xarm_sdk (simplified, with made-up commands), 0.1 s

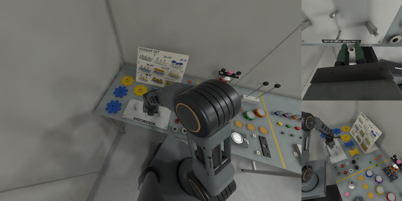R 238 361 962, 0 -1 -100, 47 -88 1, 19. Base. Camera -3 204 1600, 43 28 -86, 55 -84 0
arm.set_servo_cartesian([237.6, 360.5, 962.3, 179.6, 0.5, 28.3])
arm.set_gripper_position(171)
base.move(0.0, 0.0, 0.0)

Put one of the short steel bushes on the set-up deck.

arm.set_servo_cartesian([234.5, 387.2, 961.2, 180.1, 0.5, 19.9])
arm.set_gripper_position(75)
